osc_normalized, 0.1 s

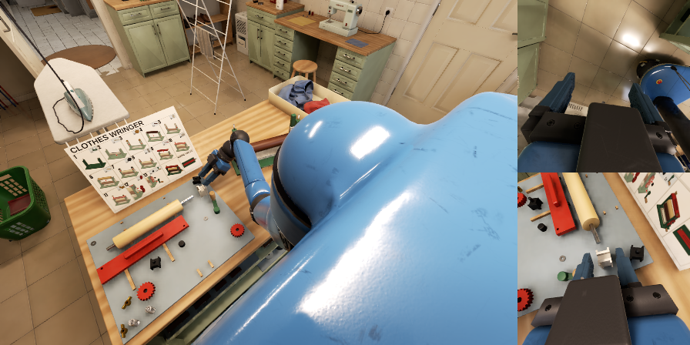R 571 -380 922, 36 68 -64, 88 -48 0, 40. L 322 669 842, 0 0 -100, 0 -100 0, 94. Base. Head -55 51. Camera 74 -63 1627, 36 -52 -77, -82 -57 0

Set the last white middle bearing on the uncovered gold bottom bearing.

[0.021, 0.039, -0.062, 0.001, 0.002, -0.014, 0.15, 0.000, 0.000, 0.000, 0.000, 0.000, 0.000, -1.00, 0.000, 0.000, 0.000, 0.000, 0.000]
